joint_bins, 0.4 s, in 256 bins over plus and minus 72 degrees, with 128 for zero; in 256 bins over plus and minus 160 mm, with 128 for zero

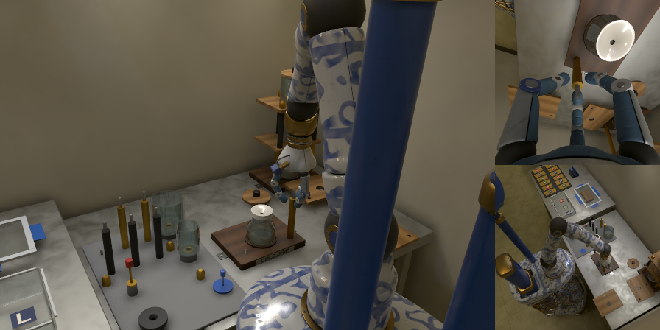R joints 1 18 -26 122 12 41 -24, 401 -156 141, 2 -1 -100, 98 -20 2, 28, tips 0 -22 146, 19 11 147, -19 11 146. Torso joints 519. Base. Camera -299 462 676, 75 -51 -43, -55 -84 3

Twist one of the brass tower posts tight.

142 126 144 128 120 127 52 50 128 128 128 127 128 128 129 128 128 128 128 128 128
